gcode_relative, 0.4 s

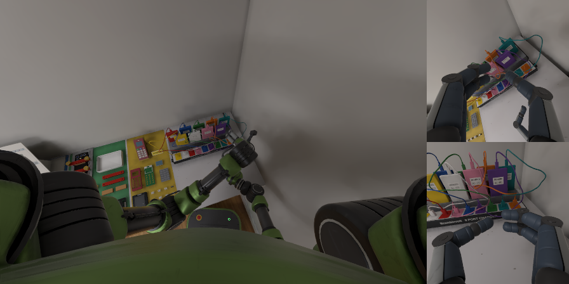R 436 -67 106, 94 27 -18, 28 -96 0, 13, tips 0 -15 129, 12 14 131, -12 15 131. L 485 -78 294, 79 30 -54, -12 -78 -62, 25, tips 0 22 146, 12 -20 146, -12 -20 147. Base. Head 3 62. Camera 95 2 953, 47 2 -88, 5 -100 0

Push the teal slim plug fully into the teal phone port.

T1 G91 G1 X0.3 Y0.1 Z-0.1 A0.0 B0.0 C0.0 S13.1
T2 G91 G1 X-0.2 Y0.0 Z-0.9 A0.0 B0.0 C0.0 S25.5
